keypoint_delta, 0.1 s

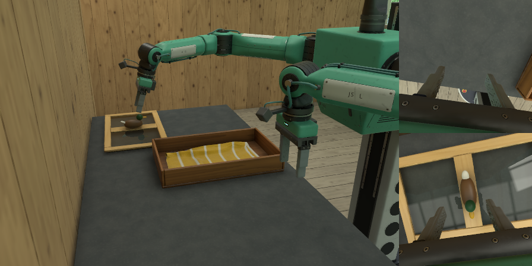R -247 417 1274, -29 96 -7, -24 0 97, 70. L 217 390 728, 0 100 0, -25 0 97, 70. Base. Camera 522, -1 39 92, 100 2 0

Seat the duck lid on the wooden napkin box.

R500500500 L499500501 B500500500
